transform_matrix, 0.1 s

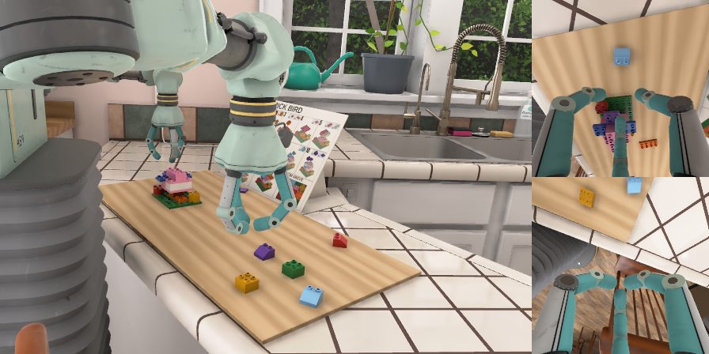R 451 -268 194, 0 0 -100, 30 -96 0, 12, tips 0 -14 133, 12 7 133, -12 7 133. L 343 489 110, 0 0 -100, 69 72 0, 49, tips 0 32 147, 28 -16 146, -28 -16 146. Base. Camera 345 -838 442, 21 94 -28, 98 -20 5
right matrix: 0.955 0.296 0.002 0.451 0.296 -0.955 -0.003 -0.268 0.001 0.003 -1.000 0.194; gripper: 0.012; thumb: 0.000 -0.014 0.133; index: 0.012 0.007 0.133; middle: -0.012 0.007 0.133
left matrix: -0.720 0.694 0.005 0.343 0.694 0.720 -0.003 0.489 -0.005 0.001 -1.000 0.110; gripper: 0.049; thumb: 0.000 0.032 0.147; index: 0.028 -0.016 0.146; middle: -0.028 -0.016 0.146
base: 0.000 0.000 0.000

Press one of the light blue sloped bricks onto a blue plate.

right matrix: 0.955 0.296 0.002 0.451 0.296 -0.955 -0.002 -0.268 0.001 0.003 -1.000 0.194; thumb: 0.000 -0.014 0.132
left matrix: -0.964 0.265 0.004 0.336 0.265 0.964 -0.001 0.520 -0.005 0.000 -1.000 0.095; index: 0.029 -0.016 0.146; middle: -0.029 -0.016 0.146
